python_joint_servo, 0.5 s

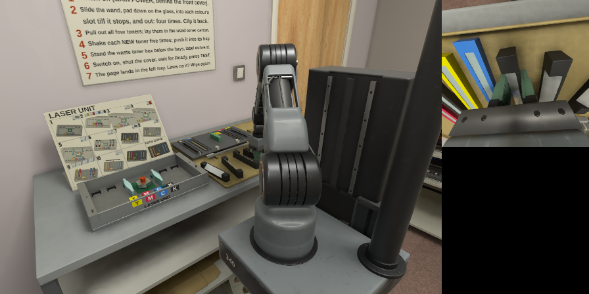R joints 126 41 96 0 44 137, -227 -397 18, 0 0 -100, 99 12 0, 21. Torso joints 496. Base. Camera 428 312 495, -50 -77 -40, -83 55 -4
arm.servo_j([2.197, 0.709, 1.669, 0.001, 0.764, 2.395])
arm.gripper.move(0.021)
torso.move(0.496)
base.move(0.000, 0.000, 0.000)

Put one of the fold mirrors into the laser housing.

arm.servo_j([2.194, 0.620, 1.665, 0.000, 0.858, 2.391])
arm.gripper.move(0.014)
